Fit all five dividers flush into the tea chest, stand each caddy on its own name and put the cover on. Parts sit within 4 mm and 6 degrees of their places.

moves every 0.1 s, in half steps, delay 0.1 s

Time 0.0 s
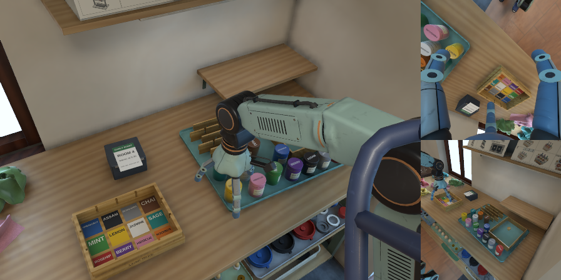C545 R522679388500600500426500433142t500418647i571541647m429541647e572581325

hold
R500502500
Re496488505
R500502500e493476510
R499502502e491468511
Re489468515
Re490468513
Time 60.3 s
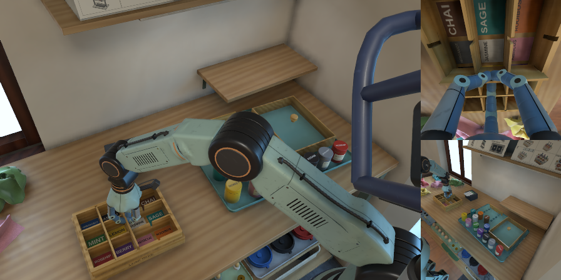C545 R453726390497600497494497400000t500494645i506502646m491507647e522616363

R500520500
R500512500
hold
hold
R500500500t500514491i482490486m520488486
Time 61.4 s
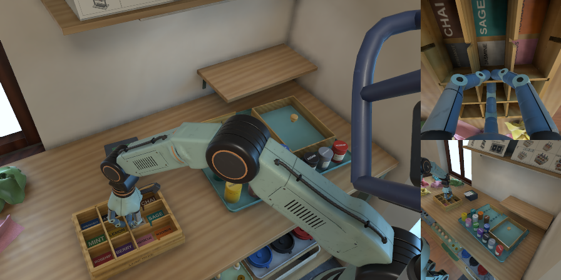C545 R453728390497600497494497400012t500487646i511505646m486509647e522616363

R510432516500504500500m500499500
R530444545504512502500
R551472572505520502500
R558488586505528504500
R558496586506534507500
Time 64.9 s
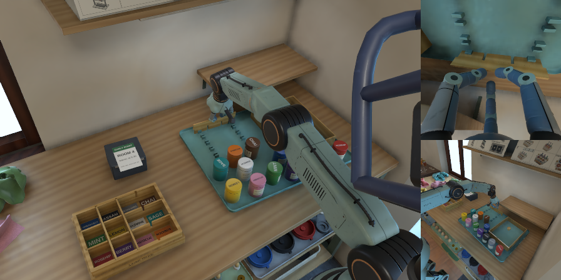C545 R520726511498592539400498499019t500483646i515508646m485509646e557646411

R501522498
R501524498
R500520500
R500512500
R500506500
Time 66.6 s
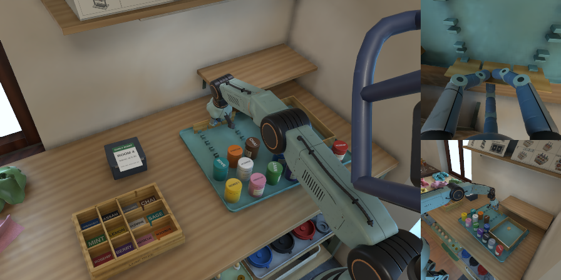C545 R520732511498592539400498499008t500491646i510505647m486507647e557649411

R500498500t500504498i492496496m508496496
R500486500t500515491i479489485m522487486
R501470498t500524482i468483471m534481473
R508450482t500527479i466482466m536479468
R515430467t500527480
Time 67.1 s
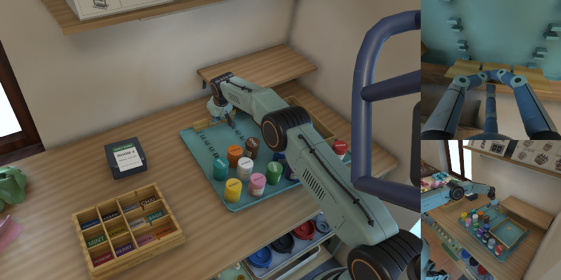C545 R521729511498592539400498499002t500494646i506502646m488507647e557646411

R510412467i467482468m533480470
R498406471
R477434450m532480471
R457464421500496500500
R450486407499488497500
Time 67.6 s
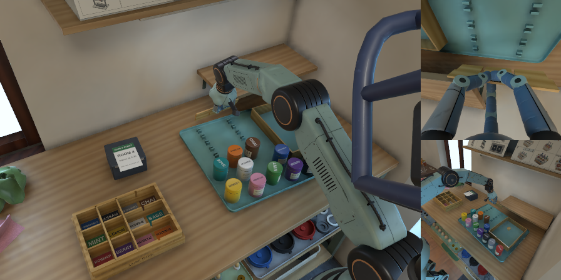C545 R519708499497592540400498499000t500495645i505502645m491507645e557615400

R452496408498480495500t500524483i469483472m530481474
R456500418497472492500t500524482i469483471m531481473
R458500424495466491500t500524483i469483472m530481474
R461500427495464491500t500525482i468483471m531481473
R461500427497462492500t500524483i469483472m530481474
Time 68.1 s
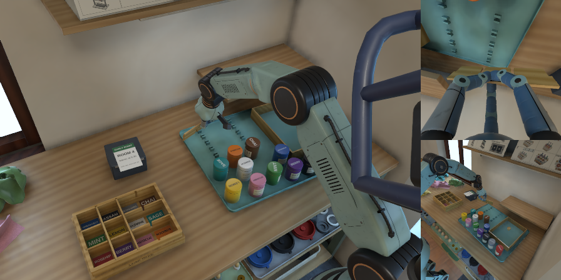C545 R507707476494593537403503475000t500495645i506502645m491507645e553603389

R461500427496462494500t500521486i472485476m527483478
R461500427494462493500t500518488i475487480m524484482
R461500425495464491500t500520487i474486478m525484480
R461500425497464492500t500519487i475486479m525484481
R461500427497464492500t500518488i475487480m524485482
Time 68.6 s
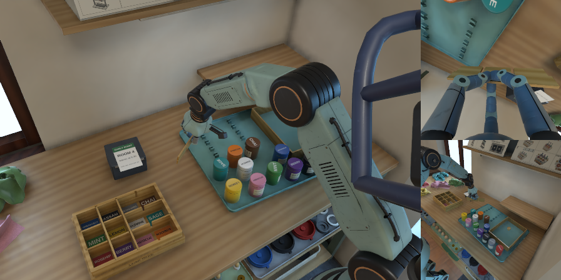C545 R496707455488594531418509443000t500494645i506502645m490507645e550597380

R461500427495462491500
R462500430497462492500
R461500427496464494500
R461500427496464494500
R461500427497462492500t500520487i474486478m526484480
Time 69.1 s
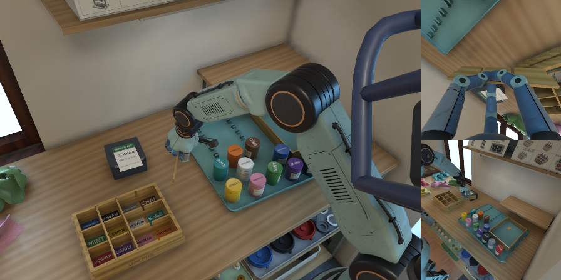C545 R486707435485596524443512419000t500494645i506502645m490507645e547594373

R461500427495462491500t500519488i475487480m524484482
R461500427495464491500
R461500427497464492500
R462502428497464492500
R459504426496464494500
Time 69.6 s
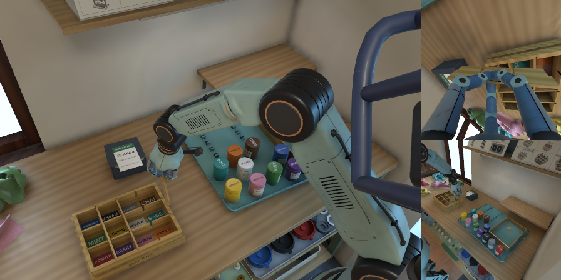C545 R476707417486597518472513405000t500494645i506502645m490507646e543593367

R460510429496468494500
R466522439497478497500
R476528456498488499500
R486528474498494499500
R493520490
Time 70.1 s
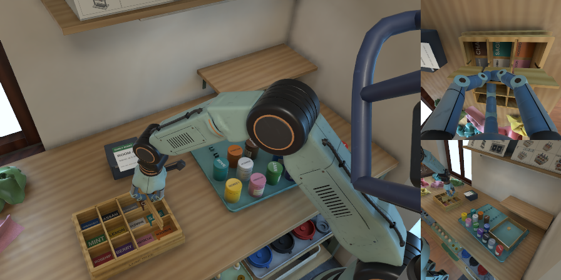C545 R466712399487598512498512401000t500494645i506502645m490507646e536596361

R498510499
R500504500
hold
hold
R500504500501504498500
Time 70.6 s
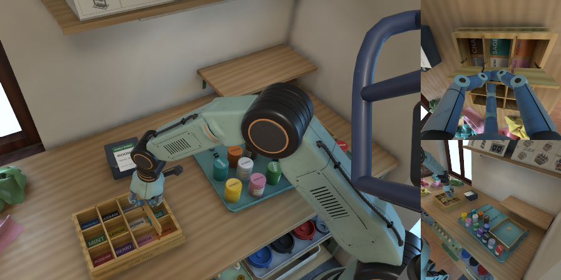C545 R466714398487598512498511401000t500494645i506502645m490507646e535597361

R500508500502508496500
R500510500502508496500
R498508499501508498500
R500506500
R500506500
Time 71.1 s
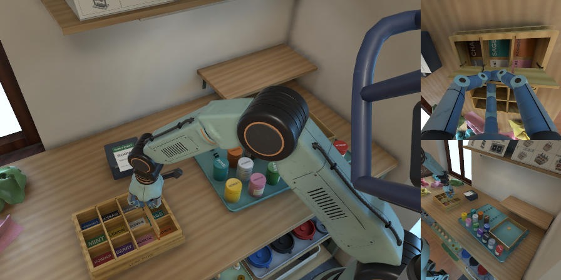C545 R466716398490599513492512401000t500494645i506502645m490507646e533598361

R499508502
R498508504
R499508502
R500508500
R501514498
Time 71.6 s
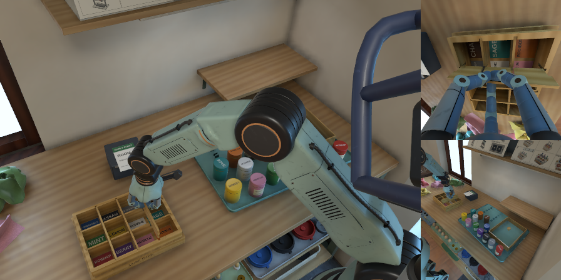C545 R466718399490599513492512401000t500494645i506502645m490507646e533600362

R501520498
R501520498500502500500
R501514498
R503510499
R501506498
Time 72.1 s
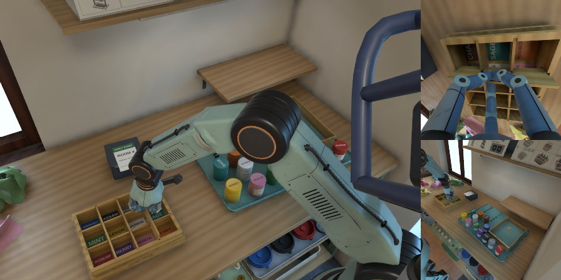C545 R466722398490599513491512401000t500494645i506502645m490507646e531602362

hold
R500502500502498501500
R500502500502496501500
R497502501500496500500
R499502502500498500500
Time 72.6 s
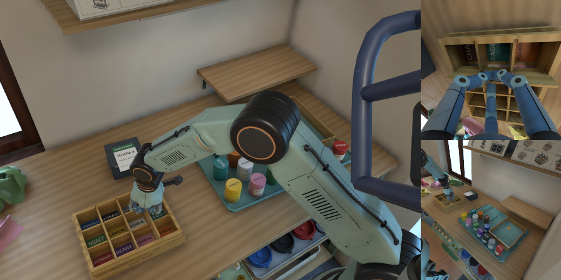C545 R466723398489598514493513401000t500494645i506502645m490507646e531602362

R501504503502500501500
R499504502502502501500
hold
R498502499500502500500
R498502499502504501500
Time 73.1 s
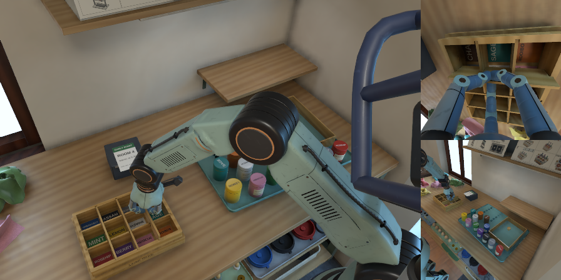C545 R466724399489598515492514401000t500494645i506502645m490507646e531602363

R501504498502502501500
R503504499502498501500
hold
hold
hold
R500512500
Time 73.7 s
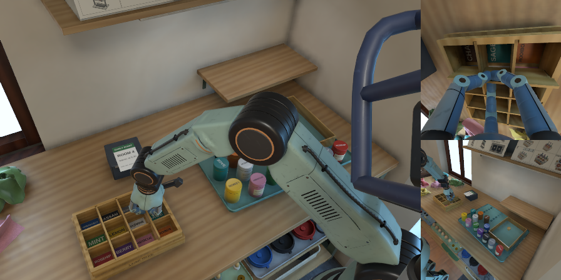C545 R466725399489598516492515401000t500494645i506502645m490507646e530602362

R500524500
R500526500
R500520500
R500510500
hold
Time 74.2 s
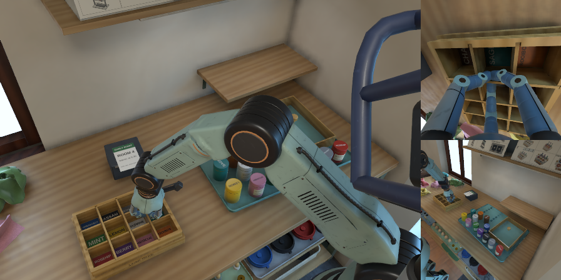C545 R466730398489598516492515401000t500494645i506502645m490507646e529605363

Rt500520487i474486479m526484480
Rt500519488i475487480m524485482
Rt500514491i481490486m519488487
R500500500t500505497i493496496m507496496
Rt500499500i501500500m499500500
R500500500t500497500i502502500m497501500
R500498500t500496500i504503500m496502500
R500486500t500492500i506505500m494503500
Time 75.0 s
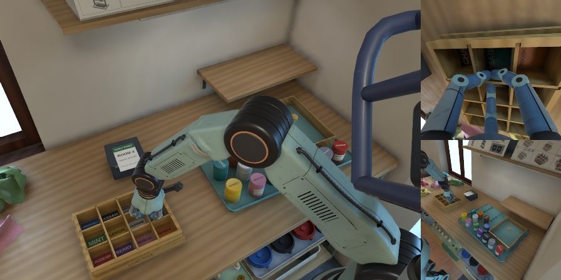C545 R466730398489598516492515401006t500491646i508503646m487508646e529605363

R500472500i506505500m494503500
R500456500t500494501m498501501
R501450498i503502501m501499501
R500456500
R500472500
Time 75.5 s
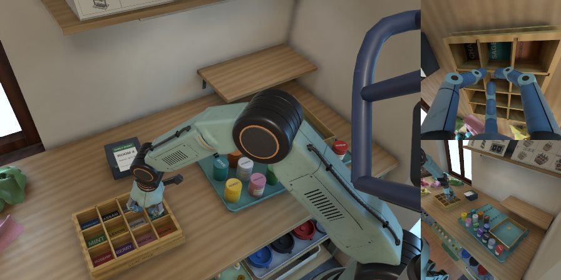C545 R466720398489598516492515401020t500483647i515508646m483510647e532600361

hold
R500498500
hold
hold
R511494505t500488500i510506500m491505500
R524490511t500477500i520511500m480511500
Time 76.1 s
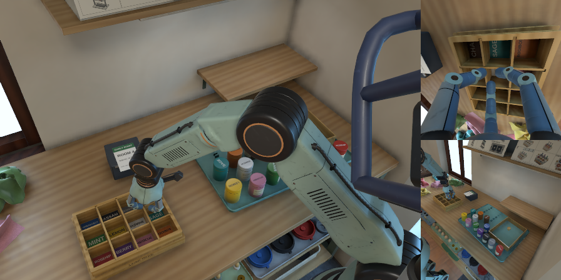C545 R466717398489598516492515401020t500483647i515509647m484509647e533598361

R549490522500502500500
R573492533500506500500
R589494541498510499500
R598498545496512498500
R598500545496514498500
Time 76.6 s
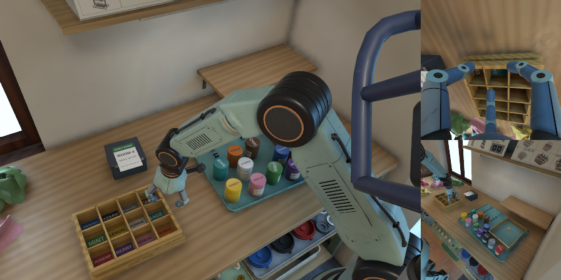C545 R487715408490598515485514402064t500460647i535520647m465520647e544591365

R600500546496518498500
R602500546496518498500
R602502546496518498500
R600500546496516498500
R600500546496516498500
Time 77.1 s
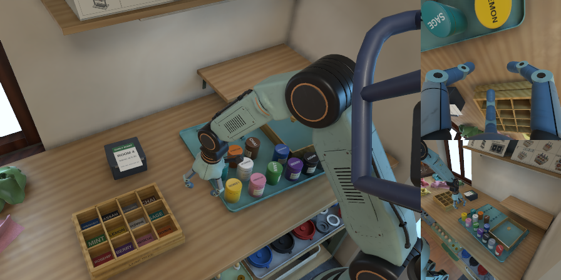C545 R511715419492599513471511405065t500460647i535520647m465520647e554586370

R602500546496518498500
R600500546496518498500
R598500545496516498500
R600500546497516497500
R598500545497516497500
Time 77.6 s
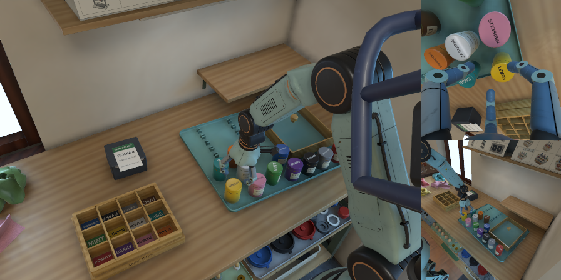C545 R541715433495599510455507411065t500460647i535520647m465520647e569584377

R598500545496516498500
R602500546496518498500
R600502546496518498500
R598500545496516498500
R600500546497516497500
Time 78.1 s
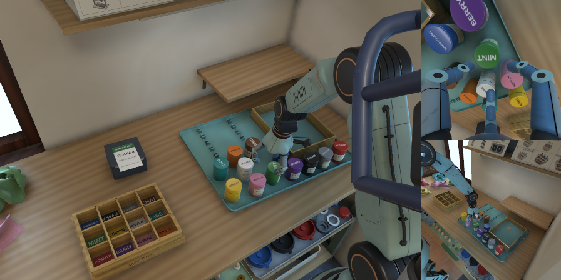C545 R568715445496600507442504419065t500460647i535520647m465520647e581586385

R600500546497516497500
R600500546496518498500
R600500546496518498500
R598500545496516498500
R598500545496516498500
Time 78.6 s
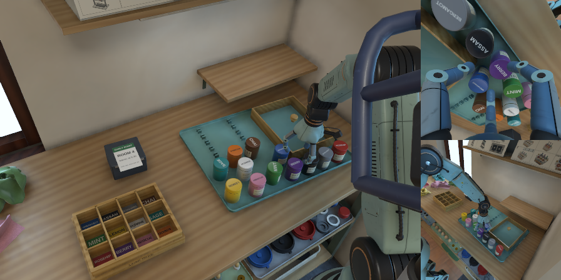C545 R593715456498600504431502428065t500460647i535520647m465520647e591590391

R598500545496516498500
R600500546497518497500
R596500544497516497500
R595500543498512499500
R587502540498510499500
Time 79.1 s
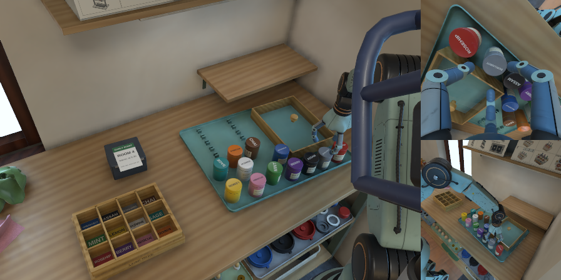C545 R620715469499600500421500439065t500460647i535520647m465520647e604599399

R569510531
R551520523501504498500
R525524513
R509520504
R502512501
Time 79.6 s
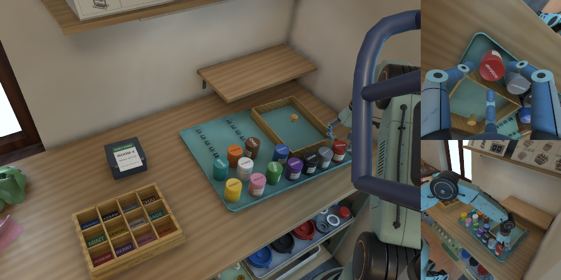C545 R634720475500600500418500443065t500460647i535520647m465520647e613609405

hold
hold
hold
R496504498t500505500i495498500m505497500
R495512496
R497522497t500505500i495498500m505497500
